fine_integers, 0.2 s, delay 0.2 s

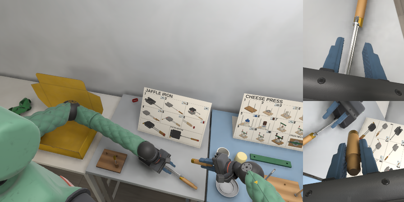R 540 -402 282, 14 81 -57, 27 52 81, 20. L 545 -256 81, 23 -58 -78, -91 16 -38, 32. Base. Camera 45 -408 1136, 61 33 -72, 46 -89 -1
53967,-40162,28172,-4867,-27337,-14562,2042,54463,-25625,8091,16902,-22505,9433,3171,0,0,0

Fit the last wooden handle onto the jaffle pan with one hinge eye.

53968,-40177,28184,-4869,-27328,-14578,0,54746,-26445,6938,16819,-22547,9276,3171,-1,6,0
